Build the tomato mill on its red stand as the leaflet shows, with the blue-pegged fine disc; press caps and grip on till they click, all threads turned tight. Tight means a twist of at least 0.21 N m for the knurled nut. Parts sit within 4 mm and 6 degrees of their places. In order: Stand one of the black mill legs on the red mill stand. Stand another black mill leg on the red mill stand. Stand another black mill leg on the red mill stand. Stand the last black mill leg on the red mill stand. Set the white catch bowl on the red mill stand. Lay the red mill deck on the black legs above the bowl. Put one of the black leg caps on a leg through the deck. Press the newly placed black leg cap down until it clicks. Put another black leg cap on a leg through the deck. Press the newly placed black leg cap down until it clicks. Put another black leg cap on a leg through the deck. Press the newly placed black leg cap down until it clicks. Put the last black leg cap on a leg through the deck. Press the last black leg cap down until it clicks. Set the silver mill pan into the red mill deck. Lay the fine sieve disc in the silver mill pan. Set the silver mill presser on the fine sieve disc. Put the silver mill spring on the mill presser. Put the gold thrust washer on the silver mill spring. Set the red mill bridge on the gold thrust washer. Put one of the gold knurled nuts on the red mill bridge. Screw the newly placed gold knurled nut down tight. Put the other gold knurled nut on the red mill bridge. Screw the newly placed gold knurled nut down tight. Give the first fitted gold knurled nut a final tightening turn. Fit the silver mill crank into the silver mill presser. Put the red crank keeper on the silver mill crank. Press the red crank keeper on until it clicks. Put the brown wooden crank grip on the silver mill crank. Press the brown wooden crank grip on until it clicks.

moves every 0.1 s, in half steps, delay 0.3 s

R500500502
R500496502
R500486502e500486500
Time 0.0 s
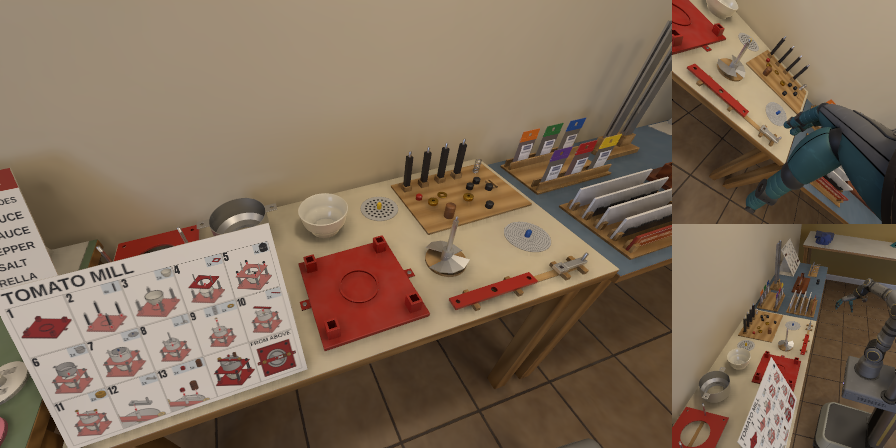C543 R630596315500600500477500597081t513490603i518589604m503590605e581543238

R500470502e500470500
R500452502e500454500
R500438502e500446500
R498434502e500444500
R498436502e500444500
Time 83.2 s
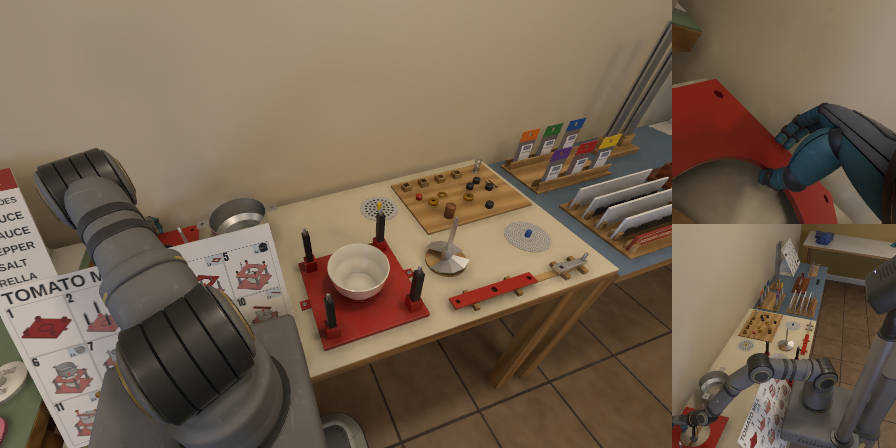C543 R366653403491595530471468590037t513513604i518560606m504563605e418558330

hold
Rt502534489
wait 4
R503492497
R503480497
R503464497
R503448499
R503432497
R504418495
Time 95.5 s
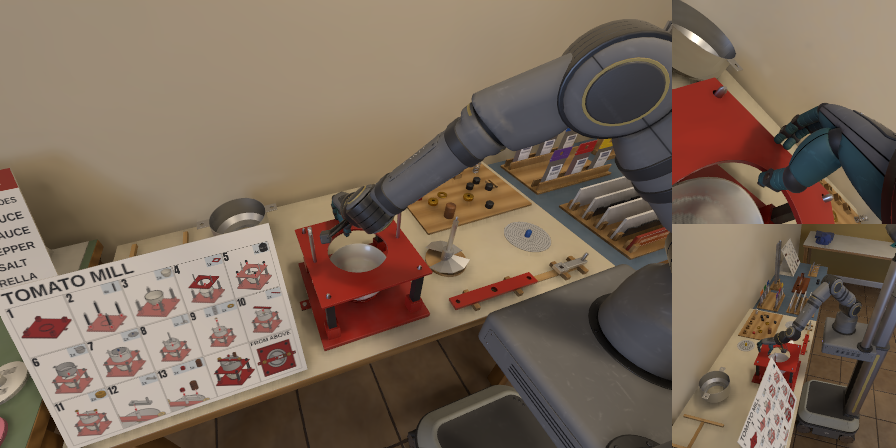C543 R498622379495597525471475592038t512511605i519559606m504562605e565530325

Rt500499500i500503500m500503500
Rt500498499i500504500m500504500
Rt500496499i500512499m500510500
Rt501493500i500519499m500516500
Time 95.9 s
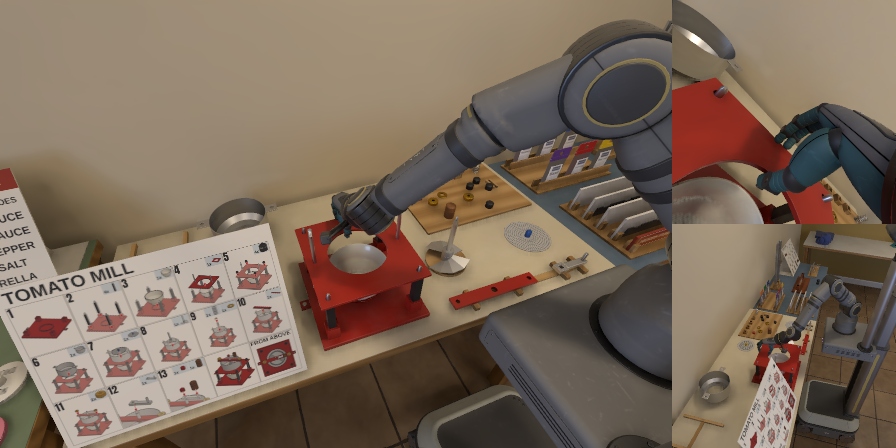C543 R498622379495597525471475592041t512508605i518560606m504563605e565530325

R503504503i500521498m500512500
Rt501497500i500510499m500504500
Ri499500500
Ri500496501
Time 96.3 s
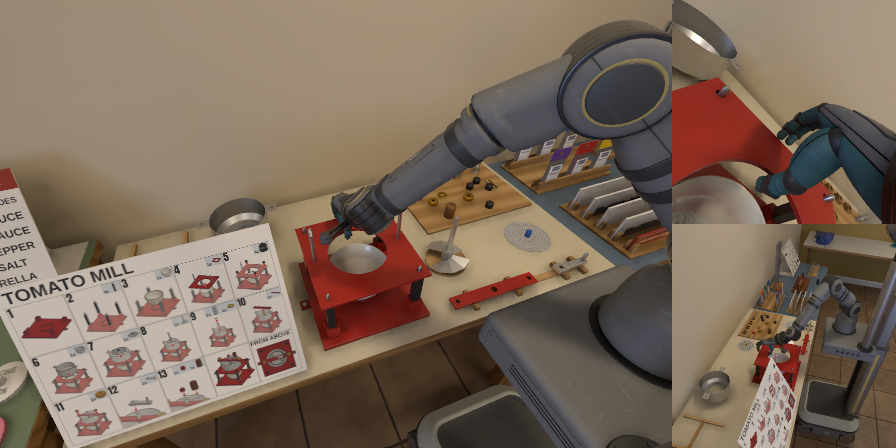C543 R498623379496597524471476592060t512503604i518575605m504576605e565531325

Ri500496501
hold
hold
hold
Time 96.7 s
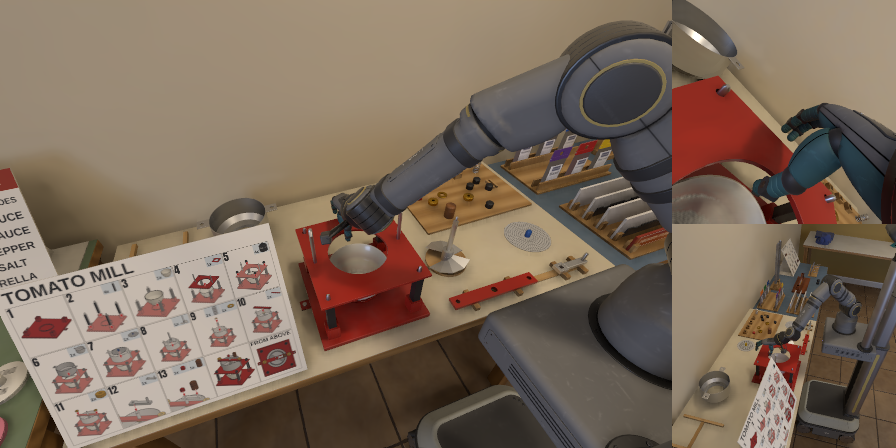C543 R498623379496597524471476593064t513502604i518578605m504577605e565531325

hold
R500498500
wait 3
R502486501
R502474501
R502466501
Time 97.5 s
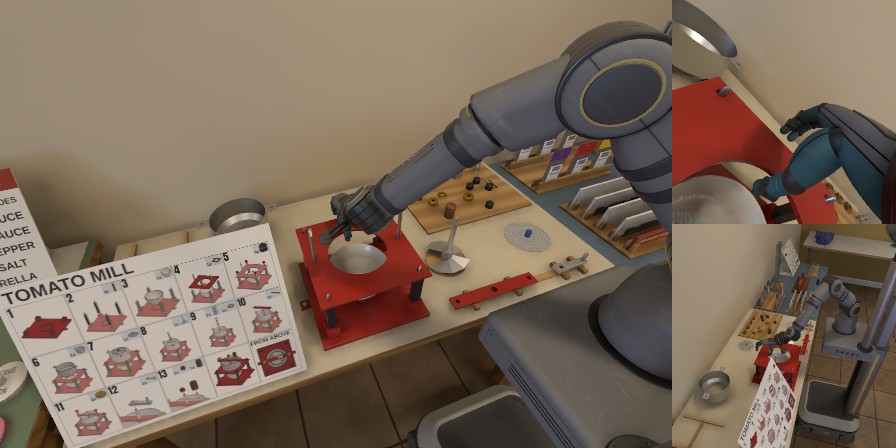C543 R498623379496597524471476593063t513502604i518577605m504577605e565531325

R502466501
R504476501
hold
hold
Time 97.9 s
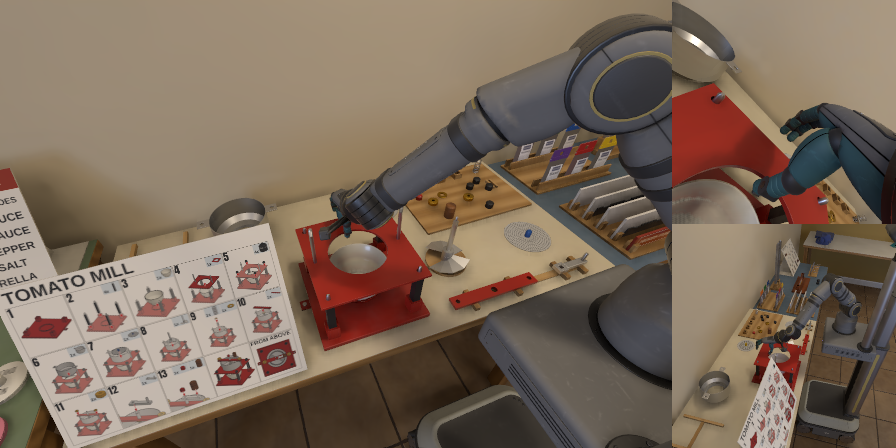C543 R498619379496597524471476593063t513502604i518577605m504577605e567529325

R501498503
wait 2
Rm500499500
Rt500497501i499504501m500489497
Rt500493500i497508500m500473486
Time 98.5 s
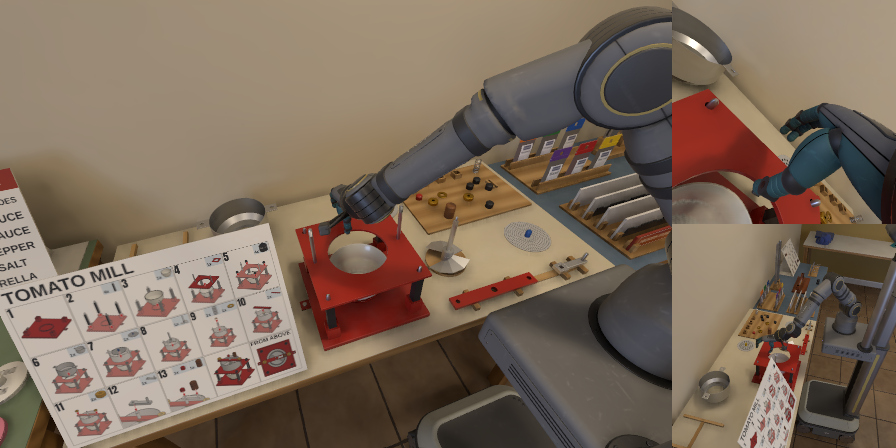C543 R498617379496597524471476593063t513502604i518577605m504577605e567528324

Rt500490500i496510499m501463467
Rt500491499i496508498m502472463
Rm501487473
hold
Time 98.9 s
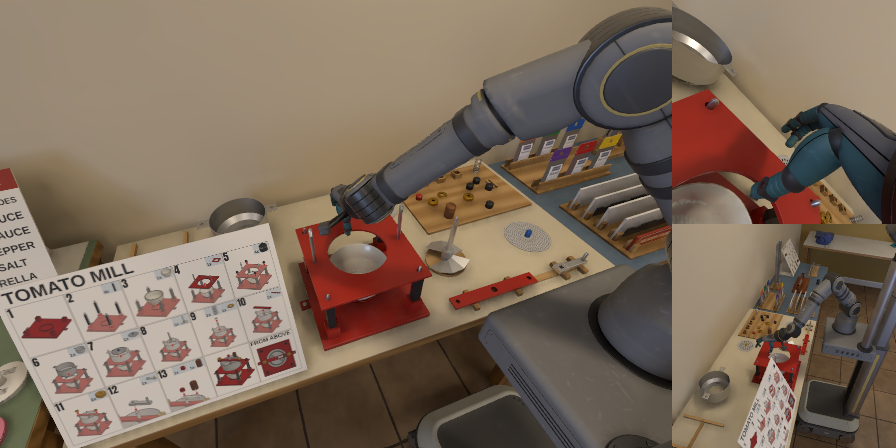C543 R498617379496597524471476593059t513495604i516585605m504550591e567528324

Rm500499495
hold
R512492507500502500500t500509501i500495501
R529482513497506501500t500515501i500489501
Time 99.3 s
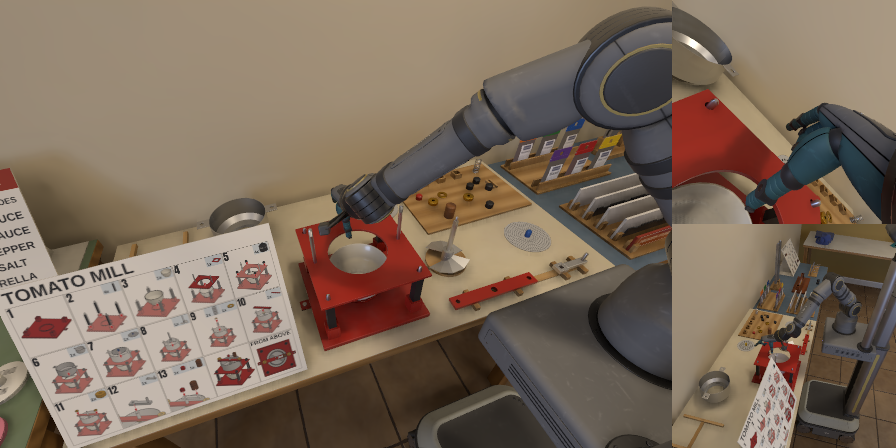C543 R498617379496597524471476593061t513490603i513589604m505537564e567528324

R556470527496512500500t500515501i500489501
R585460542495518502500t500511500i500487500
R607462552493522502500t500510500i500487500
R623470558491526501500t500509499m500500499
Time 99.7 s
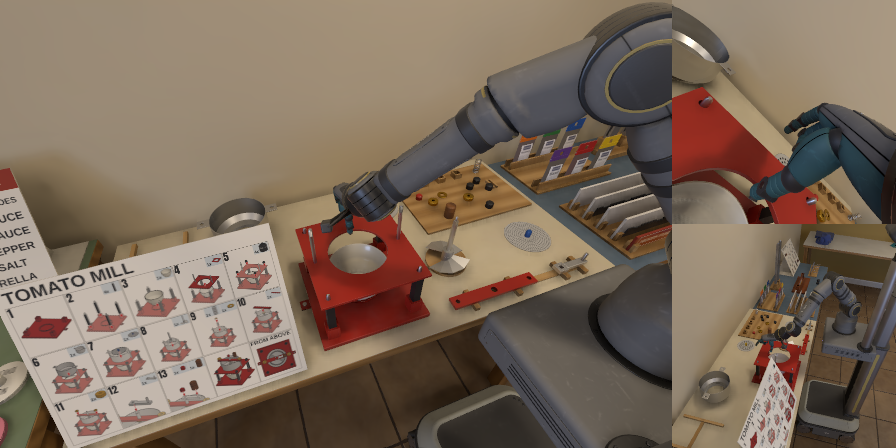C543 R501615381496597523473476593043t513503605i513579605m505536562e570526324

R631488561491526501500t500502500i500498500m500501500
R633508562491528501500t500501500i500497500
R633526562491528501500t501512498i501486498m500500499
R631536561491528501500t500501500i500498500m500499500
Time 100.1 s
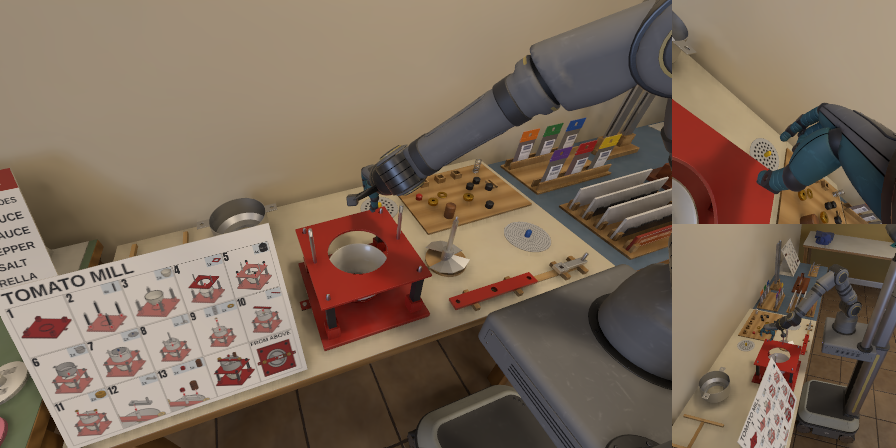C543 R519610388498598520485480597027t513512604i513567605m505537562e579520324

R628544562491528501500
R628550562491528501500i499507501m500500501
R629554560491528501500
R627554560491526501500
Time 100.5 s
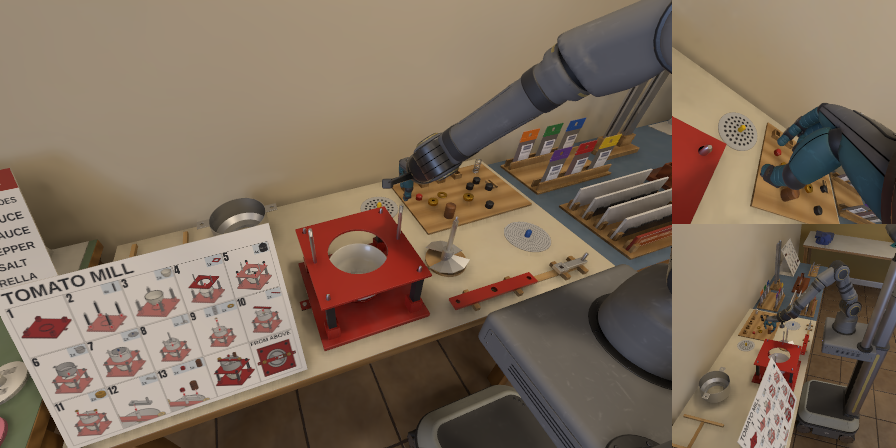C543 R540615397499599515500485599022t513515604i513563605m505536562e584518326

R627556560491526501500
R625556559491526501500
R625556559491526501500
R625556559491526501500
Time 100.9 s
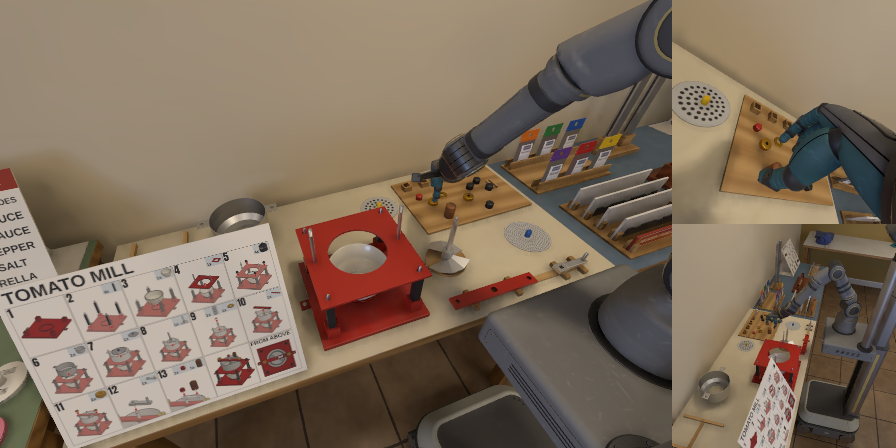C543 R560624406500599511515490598026t513513604i513566605m505537563e585520332

R627556560492526504500
R627556560493526502500
R622556558493526502500
R613552552493524502500
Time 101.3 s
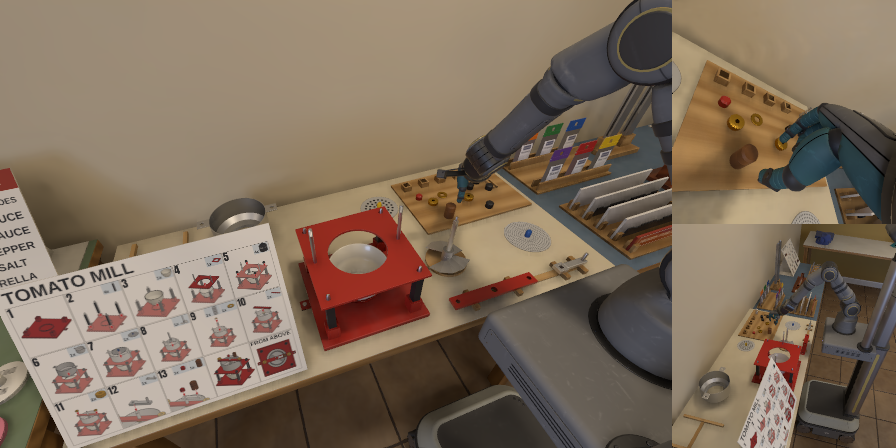C543 R580633415501600505529495596026t513513604i513566605m505537563e586525340

R597544544493520502500
R577532535496516500500
R550520525497510501500
R527510514
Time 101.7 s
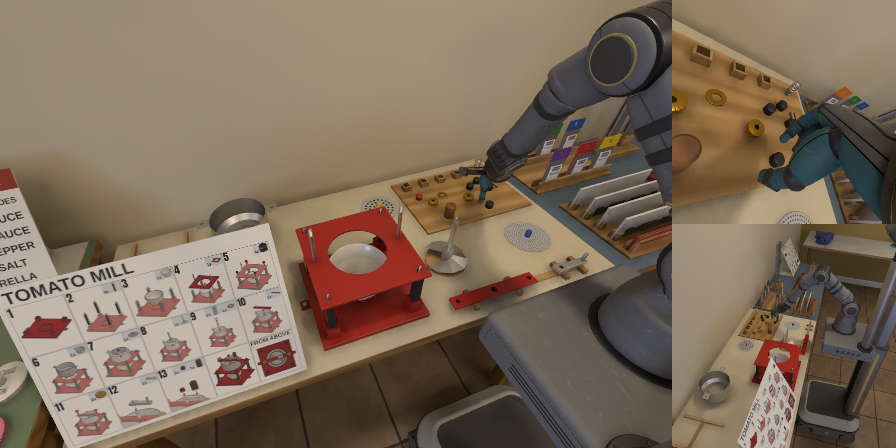C543 R598641423500600501541499591026t513513604i513566605m505537563e590532350

R512504507
hold
hold
hold
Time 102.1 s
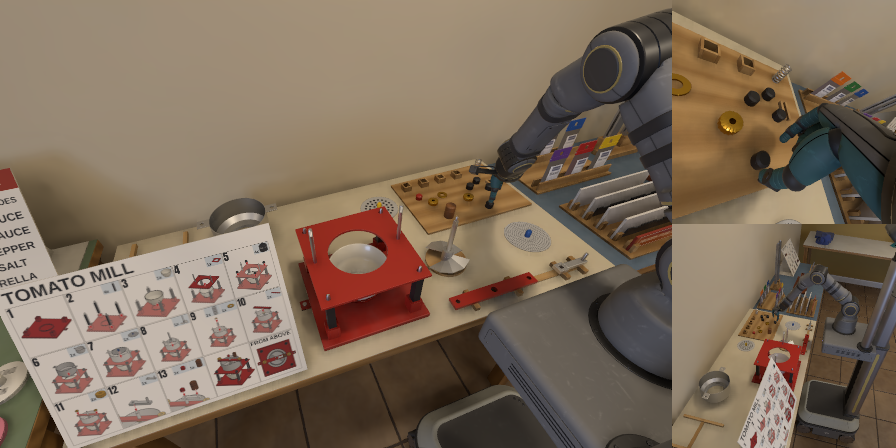C543 R604644426499600500545500589026t513513604i513566605m505537563e592535353

hold
hold
R498500499
hold
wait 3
